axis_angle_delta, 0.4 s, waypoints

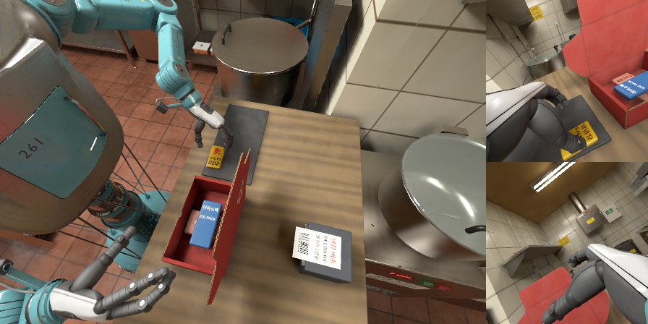R 435 -170 273, 47 88 -7, 85 -43 32, 96, tips 15 -12 123, 21 106 124, 4 106 125. L 420 175 95, 6 -36 -93, -100 -5 -5, 69, tips 15 -5 125, 21 -88 125, 4 -88 125. Camera 605 -188 649, -12 50 -85, 97 23 -1

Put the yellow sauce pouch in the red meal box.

right position: 0.0 0.0 0.0; rotation: 0.08 0.19 0.98 0.1
left position: -0.2 1.1 -0.8; rotation: 0.46 0.75 0.47 0.2; gripper: 6.8; thumb: 0.0 0.0 0.0; index: 0.0 0.0 0.0; middle: 0.0 0.0 0.0
